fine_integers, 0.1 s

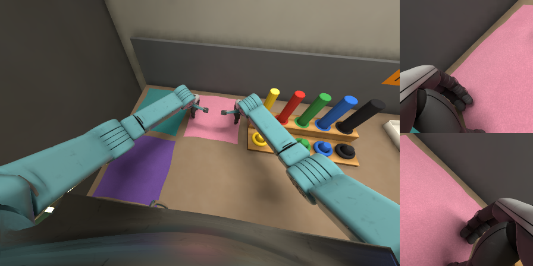R 609 -95 820, 0 0 -100, 100 -3 0, 42, tips 15 18 125, 21 75 125, 4 75 126. L 614 111 820, 0 0 -100, -100 3 0, 42, tips 15 -19 124, 21 -76 125, 4 -75 125. Base. Head 9 57. Camera 117 10 1413, 53 8 -84, 15 -99 0
60869,-9549,82035,22547,21864,31,4196,1508,1839,12471,2105,7525,12548,425,7544,12554,61437,11109,82001,21859,-22528,-13,4182,1508,-1865,12440,2125,-7553,12506,416,-7540,12503,0,0,0,1492,10008

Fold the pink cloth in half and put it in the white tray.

60914,-9534,81981,22558,21852,30,4186,1519,1815,12472,2102,7474,12545,428,7493,12550,61438,11114,81953,21859,-22528,-12,4180,1518,-1899,12441,2122,-7502,12503,419,-7483,12500,-4,-8,0,1465,10010
